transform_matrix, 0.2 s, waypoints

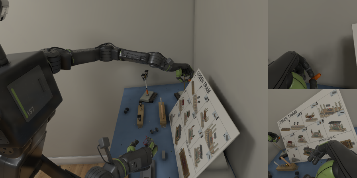R 462 -8 130, -5 94 -35, 100 5 0, 30, tips 15 24 124, 24 69 125, 6 69 126, -10 40 66, -21 39 59. L 676 408 153, 43 -16 -89, -77 -57 -27, 0, tips 18 -34 106, 19 -54 108, 7 -44 67, -10 -41 60, -21 -40 54. Base. Camera 571 -480 635, -20 85 -49, 98 14 -14
right matrix: -0.016 0.999 -0.045 0.462 0.349 0.048 0.936 -0.008 0.937 -0.001 -0.349 0.130; gripper: 0.030; thumb: 0.015 0.024 0.124; index: 0.024 0.069 0.125; middle: 0.006 0.069 0.126; ring: -0.010 0.040 0.066; little: -0.021 0.039 0.059
left matrix: 0.468 -0.774 0.427 0.676 -0.803 -0.574 -0.160 0.408 0.369 -0.268 -0.890 0.153; gripper: 0.000; thumb: 0.018 -0.034 0.106; index: 0.019 -0.054 0.108; middle: 0.007 -0.044 0.067; ring: -0.010 -0.041 0.060; little: -0.021 -0.040 0.054
base: 0.000 0.000 0.000

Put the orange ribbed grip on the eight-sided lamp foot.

right matrix: -0.017 0.999 -0.048 0.462 0.351 0.051 0.935 -0.008 0.936 -0.001 -0.352 0.131; ring: -0.010 0.040 0.065
left matrix: 0.518 -0.599 0.610 0.673 -0.642 -0.744 -0.185 0.428 0.565 -0.296 -0.770 0.168; thumb: 0.018 -0.036 0.105; index: 0.020 -0.051 0.107; middle: 0.006 -0.044 0.067; little: -0.020 -0.040 0.055
